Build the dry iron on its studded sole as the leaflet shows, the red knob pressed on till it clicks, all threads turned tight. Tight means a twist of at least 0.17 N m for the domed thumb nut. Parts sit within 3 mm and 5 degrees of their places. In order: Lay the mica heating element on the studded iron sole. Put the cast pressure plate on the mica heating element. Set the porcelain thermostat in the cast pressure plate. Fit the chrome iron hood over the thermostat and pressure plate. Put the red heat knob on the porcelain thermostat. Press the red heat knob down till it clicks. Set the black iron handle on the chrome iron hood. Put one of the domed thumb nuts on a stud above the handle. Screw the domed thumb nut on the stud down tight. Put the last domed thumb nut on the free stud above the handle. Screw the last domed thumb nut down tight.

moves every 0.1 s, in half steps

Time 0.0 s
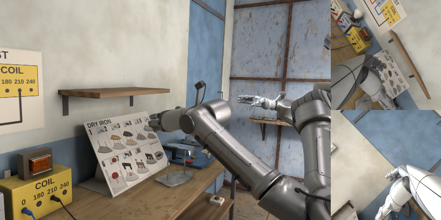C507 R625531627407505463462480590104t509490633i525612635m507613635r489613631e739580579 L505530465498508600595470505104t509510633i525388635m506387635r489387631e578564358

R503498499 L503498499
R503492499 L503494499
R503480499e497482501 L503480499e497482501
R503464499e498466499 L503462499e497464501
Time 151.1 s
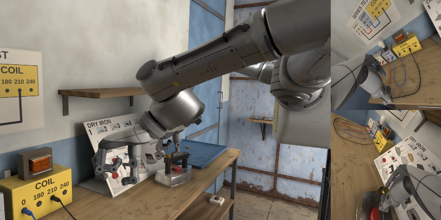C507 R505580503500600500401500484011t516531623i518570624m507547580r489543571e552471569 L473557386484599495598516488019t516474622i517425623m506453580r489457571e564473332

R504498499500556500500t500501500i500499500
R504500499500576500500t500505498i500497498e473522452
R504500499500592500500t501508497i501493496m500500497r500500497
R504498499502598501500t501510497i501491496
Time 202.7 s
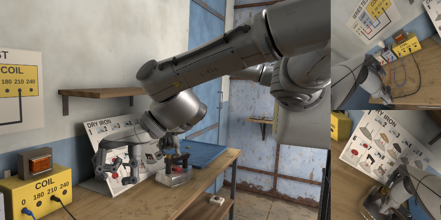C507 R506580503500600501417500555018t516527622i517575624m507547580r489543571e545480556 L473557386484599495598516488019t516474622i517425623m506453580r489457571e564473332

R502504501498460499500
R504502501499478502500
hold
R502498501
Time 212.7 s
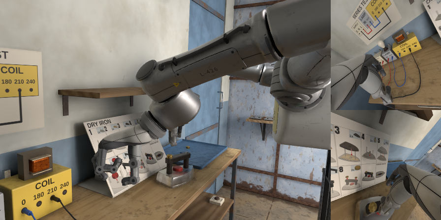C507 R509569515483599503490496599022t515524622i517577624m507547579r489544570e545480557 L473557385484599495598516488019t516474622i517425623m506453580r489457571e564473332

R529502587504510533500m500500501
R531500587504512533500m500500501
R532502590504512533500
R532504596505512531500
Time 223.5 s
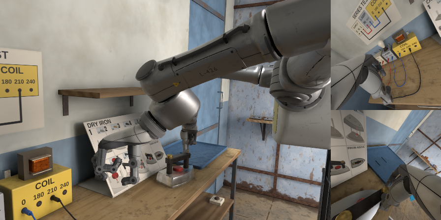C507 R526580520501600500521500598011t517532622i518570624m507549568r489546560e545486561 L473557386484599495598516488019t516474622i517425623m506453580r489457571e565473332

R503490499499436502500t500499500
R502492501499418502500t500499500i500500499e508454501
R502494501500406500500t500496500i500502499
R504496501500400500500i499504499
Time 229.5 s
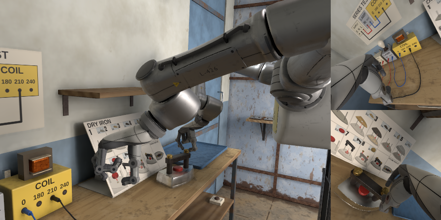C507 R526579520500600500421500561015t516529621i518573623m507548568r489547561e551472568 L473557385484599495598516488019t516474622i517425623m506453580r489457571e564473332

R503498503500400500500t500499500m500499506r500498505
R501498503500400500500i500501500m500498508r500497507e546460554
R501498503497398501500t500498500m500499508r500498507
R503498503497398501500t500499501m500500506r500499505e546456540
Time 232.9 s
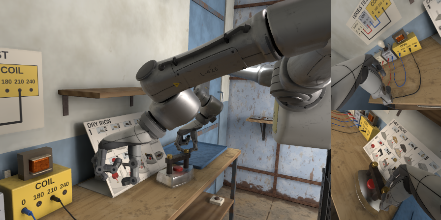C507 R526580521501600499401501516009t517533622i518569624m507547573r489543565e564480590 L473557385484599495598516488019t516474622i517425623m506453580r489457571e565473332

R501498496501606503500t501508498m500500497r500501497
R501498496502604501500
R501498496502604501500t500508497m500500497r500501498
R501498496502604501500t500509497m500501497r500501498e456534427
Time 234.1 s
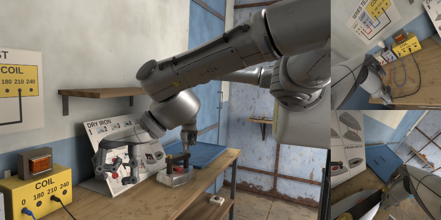C507 R526580520500600500528499596009t517533622i518569624m507548568r489547560e546490563 L473557386484599495598516488019t516474622i517425623m506453580r489457571e564473332

Rt500508498
Rt500506498i501492497
R503498499499490502500t500502499i501497499
R503496499499476502500t500499500i501500500
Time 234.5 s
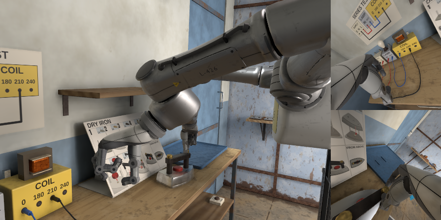C507 R526580520500600500524500597010t517533622i518570624m507548568r489547560e546490563 L473557386484599495598516488019t516474622i517425623m506453580r489457571e564473332

R500492500500456500500i500501500
R500492500500438500500t500499500
R503494499500420500500t500499500i500500499
R504496499500406500500t499497500i500502499
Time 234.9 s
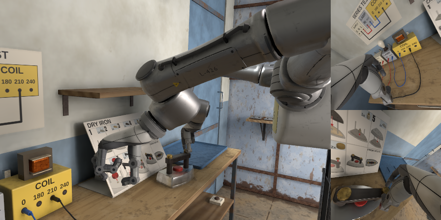C507 R526579520500600500475500597012t517532622i518572624m507548568r489547560e547483563 L473557385484599495598516488019t516474622i517425623m506453580r489457571e564473332

R504496501500400500500t499495500i500503499m500499503r500499503e519450521
R503498503500398500500i499503499m500499507r500497506
R503498503500398500500i500501500m500498508r500497507
R503498503497400501500m500500507r500498507e539456550
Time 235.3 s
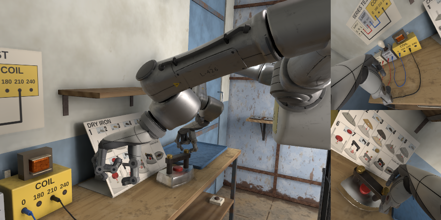C507 R526579520501600501415500553017t516527622i518575623m507547576r489544567e552474570 L473557385484599495598516488019t516474622i517425623m506453580r489457571e565474332

R503498503497400501500i500499500m500500505
R503498503498398499500r500500503
R501496503500398500500e548458549
R501498503497400501500r500500501
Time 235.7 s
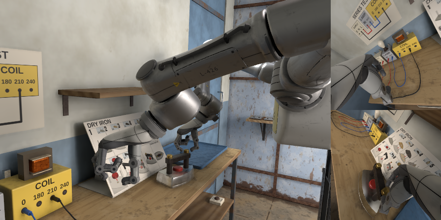C507 R526579520500600501402500481017t516527622i517574623m507547579r489544571e561464580 L473557386484599495598516488019t516474622i517425623m506453580r489457571e564474332

R501498504498400499500m499500501e535468528
R501498504498400499500e518468502
R497496501496400501500
R496498499496402499500
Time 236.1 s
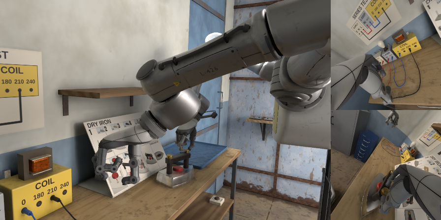C507 R526579520499600500440500420017t516527622i518574623m506547580r489543571e565456580 L473557386484599495598516488019t516474622i517425623m506453580r489457571e564473332

R497500501499420497500
R499504502501444498500
R501506503500472500500
hold
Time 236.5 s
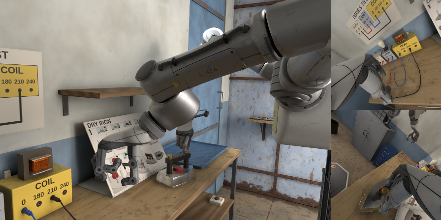C507 R526580520500600500472500404017t516527622i518574623m506547580r489543571e560453569 L473557385484599495598516488019t516474622i517425623m506453580r489457571e564473332

hold
R502498501
Rt500502500i500499500
Rt501505500i501495500
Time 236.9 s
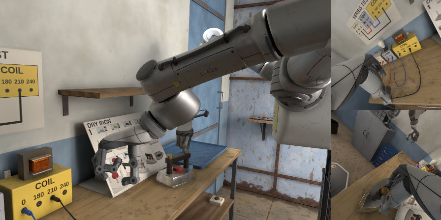C507 R526580520500600500471500404016t516528622i518574623m506547580r489543571e560453569 L473557385484599495598516488019t516474622i517425623m506453580r489457571e564473332

R502498501500502500500t501505500
R503498503500506500500t500502500i500495500
R503498503500514500500t500500499i500495500
R502500501500534500500i500495500
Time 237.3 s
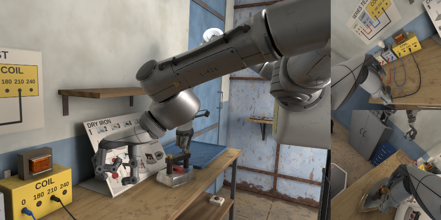C507 R525580520500600500464500407012t516530622i518569624m506547580r489543571e560453569 L473557386484599495598516488019t516474622i517425623m506453580r489457571e564473332

R502500501500558500500t500504499i500497499
R504500501499580502500t501508498i501496497m500500497r500500497
R506498502499596502500t501512498i501494497
R508498502500602500500t501511497m501500496r500500497e529600595
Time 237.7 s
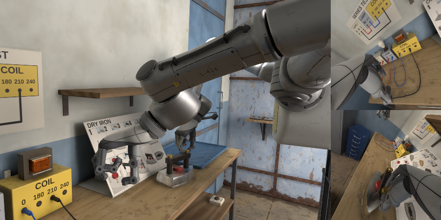C507 R526580521500600500417501444009t517532622i518568623m506547577r489543568e566461585 L473557386484599495598516488019t516474622i517425623m506453580r489457571e564473332

R506496500500604500500t501510498m501500497r500500497e503596551
R503496497499604502500t500508498i501491497m500500497r500500497
R503498497499604502500t500507498m500500497r500500497e455570469
R503498497501604503500t500507498m500500497r500501497
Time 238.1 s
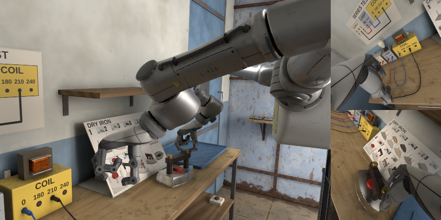C507 R526580521501600499401501517009t517533622i518568624m507547573r489544565e563479589 L473557385484599495598516488019t516474622i517425623m506453580r489457571e565473332

R503498497501604503500
R503498497502606501500t500508498m500500497r500501497
R501498496502606501500
R502498494502604501500e458542434
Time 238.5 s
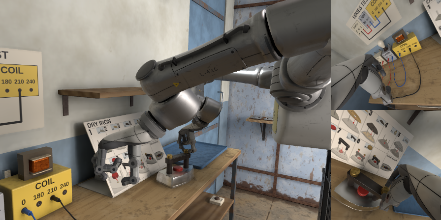C507 R526580521501600499433501574009t517533622i518568624m507547570r489545562e553490577 L473557386484599495598516488019t516474622i517425623m506453580r489457571e565474332

R501498496502604501500t500508498m500501498r500501499e461504425
R501498496502604501500t500507498e467480427
R499496497502602501500t500507498i502491496r500502499e477488447
R499498497500582500500t500507498m500501499e487500469
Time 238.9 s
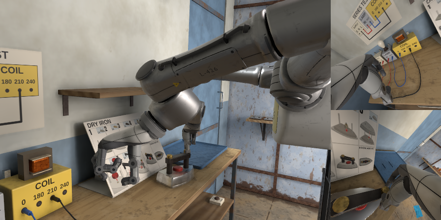C507 R526580520500600500510500600009t517533622i518569624m507548568r489547560e547489565 L473557385484599495598516488019t516474622i517425623m506453580r489457571e565473332

R500498500500558500500t500507498e492492479
R500498500500530500500t500507498i501491496
Rt500508498
R500498500500502500500t500508498
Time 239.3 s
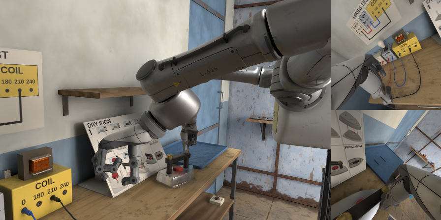C507 R526580520501600500528500596009t517533622i518568624m507549568r489547560e546489562 L473557386484599495598516488019t516474622i517425623m506453580r489457571e564473332

Rt500507497
R500496500499498502500t500506498i501494497
R500496500499488502500t500502499i500498499
R500496500500476500500t500500501i500501500
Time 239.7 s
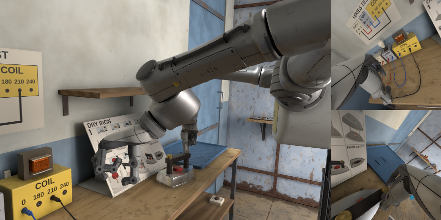C507 R526580520500600500523500597010t517533622i518570624m507549568r489547560e546488563 L473557386484599495598516488019t516474622i517425623m506453580r489457571e564473332

R501494498500458500500t500499500
R503492499500440500500t500499500
R502492501500420500500t500498500i500500499
R504496501500406500500t500496500i500502499e512450508
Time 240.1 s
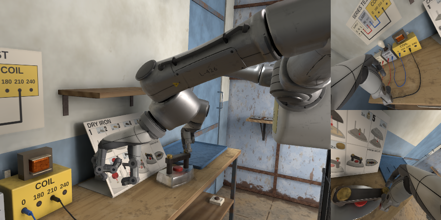C507 R526579520501600500475500597013t516531622i518571624m507549568r489547560e547482563 L473557386484599495598516488019t516474622i517425623m506453580r489457571e564473332

R504498501499398502500t499496500i499503499
R504498501499398502500i500503500m500499502r500499502
R504496501500400500500i500501500m500499506r500498505
R503498503500400500500m500498508r500499506
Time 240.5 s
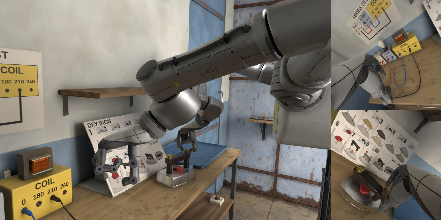C507 R526579520501600501416500554017t516528622i518574623m507547572r489545564e551472568 L473557386484599495598516488019t516474622i517425623m506453580r489457571e564473332

R503498503498398499500m500499508r500499506e544460554
R503498503497398501500m500500506r500499505
R503496503497400501500r500498504e548458547
R503498503498400499500m500501502r500499503
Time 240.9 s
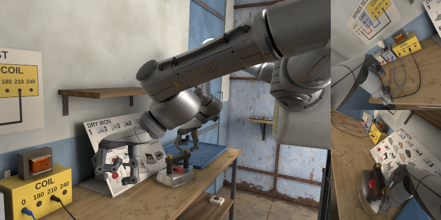C507 R526579520500600501402500482017t516528622i518574623m507547579r489544570e561463579 L473557386484599495598516488019t516474622i517425623m506453580r489457571e564474332

R501498504498398499500e537470530
R499498504498398499500e520474510
R497498501497400501500
R496498501496404499500
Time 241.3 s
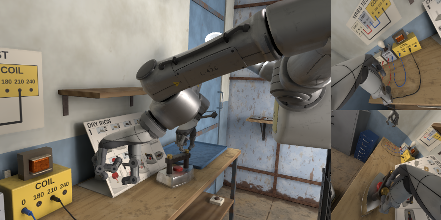C507 R526579520499600501440500420017t516528622i518574623m507547580r489544571e564456579 L473557386484599495598516488019t516474622i517425623m506453580r489457571e564473332

R498500499499420497500e465474420
R500504500499444497500
R501504503500472500500
R503502505500492500500
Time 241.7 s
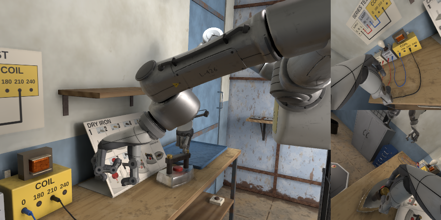C507 R526580520500600500472500404017t516528622i518574623m507547580r489544571e560453568 L473557385484599495598516488019t516474622i517425623m506453580r489457571e564473332

hold
hold
Rt500502500i500499500
R500498500500502500500t501505500i501496500
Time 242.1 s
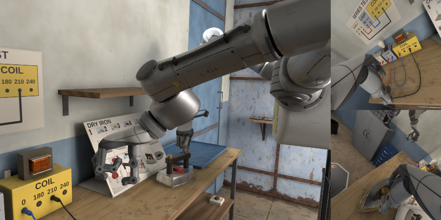C507 R526580520500600500471500404016t516528622i518574623m507547580r489544571e559453568 L473557385484599495598516488019t516474622i517425623m506453580r489457571e564473332

R502498501500506500500t501505500
R503498503500514500500t500502500i500496500
R504498501500534500500t500499500i500496501
R502500501499556502500i500496501
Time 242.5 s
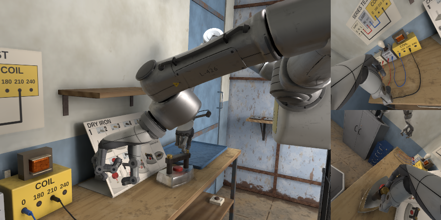C507 R525580520500600500454501411012t516530623i518569624m507547580r489544571e561453570 L473557386484599495598516488019t516474622i517425623m506453580r489457571e564473332

R504500499499580502500t500504499i500499499
R506500502500596500500t501508498i501496497m500500498r500500498
R507498504500602500500t501512497i501494496m500500496r500500497
R505498504499604502500t501510497r500500497e508606559
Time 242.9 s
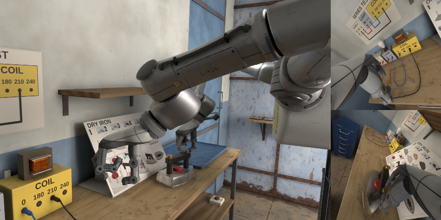C507 R526580521501600500408501460009t517533622i518569623m507548577r489544569e568468590 L473557386484599495598516488019t516474622i517425623m506453580r489457571e565473332

R502498501499606502500t500508498i501491497m500500497r500500497
R501496498501606503500t500507498i501491497m500500497r500500497
R503496499501604503500t500507498i501491497m500500497r500500497
R503498499501604503500t500507498m500500497r500500497e438548430
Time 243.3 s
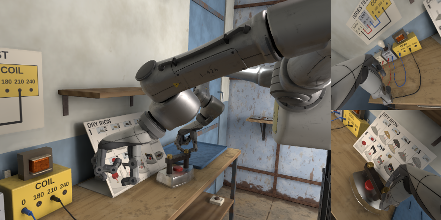C507 R526580520500600499406501535009t517533622i518569624m507548573r489544565e561483587 L473558385484599495598516488019t516474622i517425623m506453580r489457571e565474332

R503498499502604501500t500507498m500500497r500501497
R503498499502604501500t500507498m500500497r500501497
R504498499502604501500t500507498m500500497r500501497e458538432
R504498499503604499500t500507498i502491496m500501497r500501498e461500425
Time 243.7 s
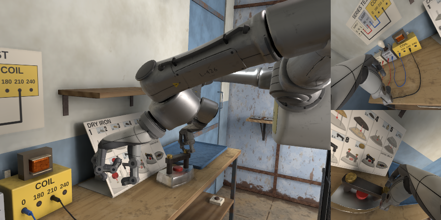C507 R526580520500600499448501586009t517533622i518569624m507548570r489545562e551492574 L473557386484599495598516488019t516474622i517425623m506453580r489457571e565474332

R503498499503604499500t500507498e467478427
R503498499502600501500t500507498r499502499e476482442
R502498501500580500500t500507498e487490467
R502498501500556500500t500507498i501491497
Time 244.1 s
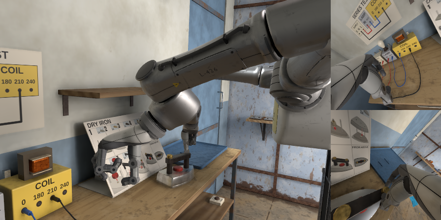C507 R526580520500600500520500598009t517533622i519569623m507549568r488547560e546489563 L473557386484599495598516488019t516474622i517425623m506453580r489457571e565474332

R502496501500530500500t500507498
Rt500507498
Rt500507498i501491496
Rt499504499i500493497
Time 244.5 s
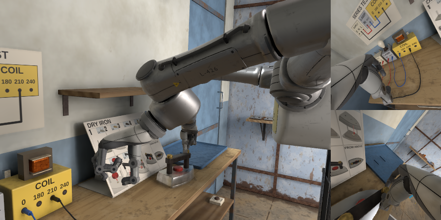C507 R526580520501600500529500596009t517533622i518569624m507549568r488547560e546490563 L473557386484599495598516488019t516474622i517425623m506453580r489457571e565473332

R503498499499498502500t499502499i500496498
R504498499499488502500t500501500i501499500
R504496499500474500500t500500499i501500500
R504494499500456500500t500499500
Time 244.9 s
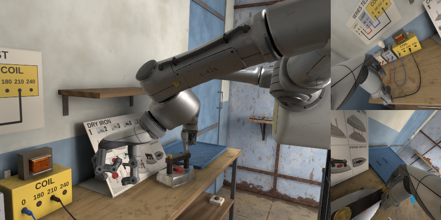C507 R526580520500600500516500599011t517532622i519571624m507549568r488547560e546488563 L473557386484599495598516488019t516474622i517425623m506453580r489457571e565473332

R503492499500440500500i500500499
R502494501500420500500t500498500i500500499
R502496501499406502500t499497500i499502499
R504498501499400502500t499496500i499504500
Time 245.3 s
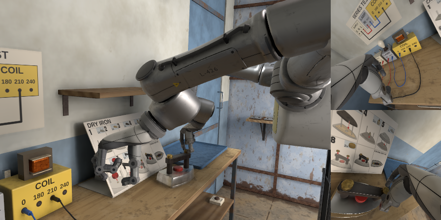C507 R526579520500600500457500590014t516530622i518572623m507549568r488547560e547481564 L473557385484599495598516488019t516474622i517425623m506453580r489457571e565473332

R504496501500398500500
R503496503500398500500i500501500m500499505r500498505e532452539
R503498503500400500500m500499506r500499505
R503498503499400502500i500499500m500500506r501499506
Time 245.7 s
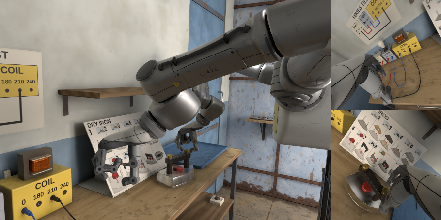C507 R526579520501600501407500537017t516528622i518574624m507548573r488546564e554471572 L473557386484599495598516488019t516474622i517425623m506453580r489457571e564474332

R503498503497398501500m500500507r501499505e549458557
R503498503498398499500r500499505
R503498503498398499500m500499504r500498504
R501498504498400499500m500500502e537468529
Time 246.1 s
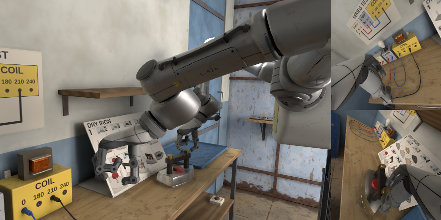C507 R527579520500600501407501463016t516528622i518574624m507547579r489544571e563462581 L473557386484599495598516488019t516474622i517425623m506453580r489457571e564473332

R499498504498400499500e520468504
R497496501496398501500
R496496501496402501500
R497500501499422497500e462470415
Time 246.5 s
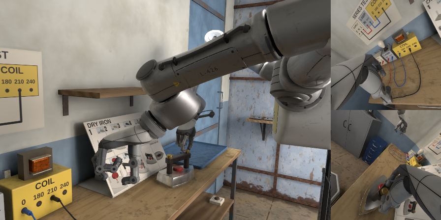C507 R526579520499600500454500411017t516528622i518574624m507547580r489543571e563454575 L473557386484599495598516488019t516474622i517425623m506453580r489457571e564474332

R499504502501446498500
R499504502500472500500
R501502503500490500500
hold
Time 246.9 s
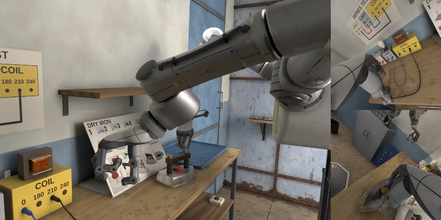C507 R526580520500600500472500404017t516528622i518574624m507547580r489543571e559453568 L473557386484599495598516488019t516474622i517425623m506453580r489457571e564473332

hold
R502498501500502500500t500501500i500498500
R502498501500504500500t501505500i501495500
R502498501500508500500
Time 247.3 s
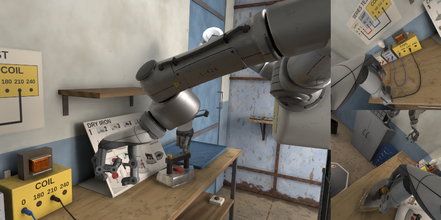C507 R526580520500600500470500405013t516530622i518571624m507547580r489543571e559453568 L473557385484599495598516488019t516474622i517425623m506453580r489457571e564473332

R504498501500514500500t501505500i501495500
R504498501500534500500t500499500i500495500
R502500501499556502500t500501499i500499499
R504500501497580501500t500505499i500496498m500500499r500500499
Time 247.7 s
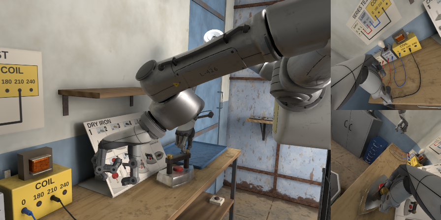C507 R525580520500600500443500418012t516530622i518568623m507547580r489543571e562454574 L473557385484599495598516488019t516474622i517425623m506453580r489457571e564473332

R506500502498596499500t501510498i501494497m500500496r500500497
R508500502500602500500t501511497i501493497e533612603
R506498502502604501500t501510497i501493497m500500497r500500497e506606554
R504498499501604503500t500507498i501491496m500500497r500500497
